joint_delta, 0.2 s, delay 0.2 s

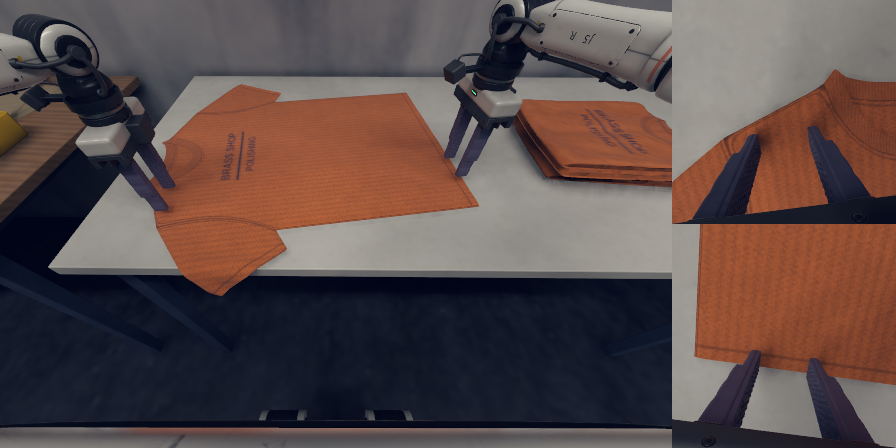R joints 99 26 -106 50 -76 86 -76, 618 -265 36, 0 0 -100, 99 14 0, 52. L joints 101 52 -104 81 -82 86 127, 526 350 27, 0 0 -100, 99 15 0, 53. Torso joints 247. Base. Head 0 52. Camera 146 0 410, 62 0 -78, 0 -100 0

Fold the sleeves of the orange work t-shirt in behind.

R481501498502494481501497 L488500497500495487501497 B500500500 E500500
